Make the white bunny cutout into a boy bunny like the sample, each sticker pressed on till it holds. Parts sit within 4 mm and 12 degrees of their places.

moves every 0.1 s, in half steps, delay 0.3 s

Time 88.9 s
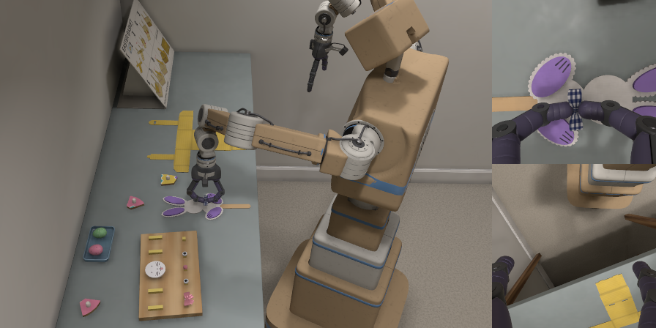C542 R573762649500600500456500410126t500426646i500574647e614682685 L481823555500598479400500496005t500512630i500491631e509728532

L502504499502500499500t500497499i500504498
Li500505498
Lt500496499i500506498
L502498499
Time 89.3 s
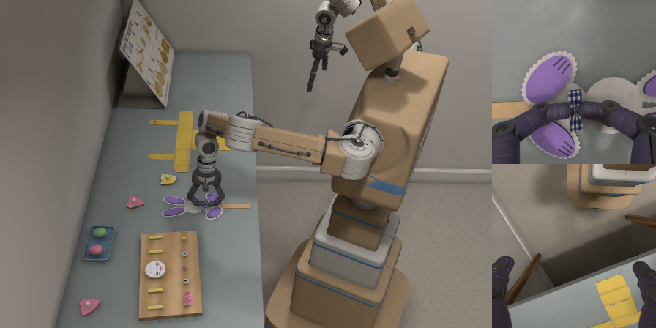C542 R573762649500600500456500410126t500426646i500574647e614682685 L482827555500598479400499496004t500512629i500491630e509731533

hold
Lt500496498i500507497
hold
L502498499
hold
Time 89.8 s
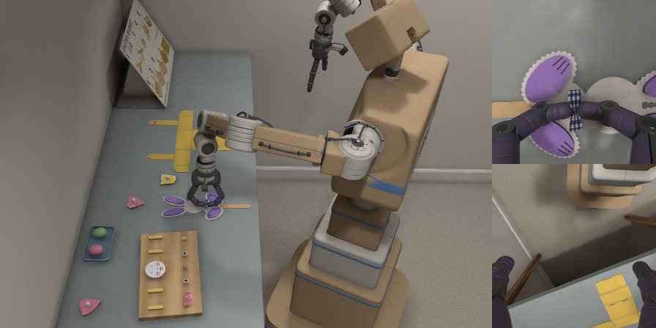C542 R573762649500600500456500410126t500426646i500574647e614682685 L481827555501598480400500496004t500511630i500491630e509731533

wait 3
Lt500498499i500503499
L504502499t500501500i500499500
Lt500502500i500498500
L504502499t500505500i500495500
Lt500506501i500493501
Lt500506501i500492501
